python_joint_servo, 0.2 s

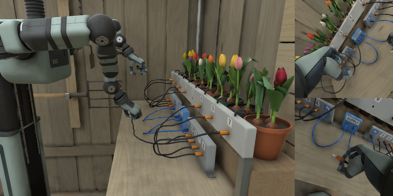R joints 100 -6 52 106 42 34 29, 407 99 856, -12 40 -91, 98 -6 -16, 1, tips 14 30 90, 17 49 91, 5 38 52, -8 36 46. L joints 142 64 50 141 68 16 -18, 412 259 1039, 0 1 -100, -100 0 0, 13, tips 14 -22 91, 14 -57 92, 5 -37 63, -8 -34 56. Torso joints 776. Base. Camera 570 -791 1198, -10 96 -26, 99 10 -1
right.servo_j([1.745, -0.106, 0.915, 1.850, 0.739, 0.599, 0.512])
right.gripper.move(0.001)
right.move_thumb(0.014, 0.030, 0.090)
right.move_index(0.017, 0.049, 0.091)
right.move_middle(0.005, 0.038, 0.052)
right.move_ring(-0.008, 0.036, 0.046)
left.servo_j([2.471, 1.110, 0.875, 2.464, 1.184, 0.287, -0.320])
left.gripper.move(0.013)
left.move_thumb(0.014, -0.022, 0.091)
left.move_index(0.014, -0.057, 0.092)
left.move_middle(0.005, -0.037, 0.063)
left.move_ring(-0.008, -0.034, 0.056)
torso.move(0.776)
base.move(0.000, 0.000, 0.000)

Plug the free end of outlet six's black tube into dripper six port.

right.servo_j([1.798, -0.079, 0.998, 1.837, 0.865, 0.460, 0.666])
right.gripper.move(0.000)
right.move_thumb(0.016, 0.040, 0.084)
right.move_index(0.017, 0.038, 0.084)
left.move_thumb(0.014, -0.021, 0.091)
left.move_index(0.015, -0.057, 0.092)
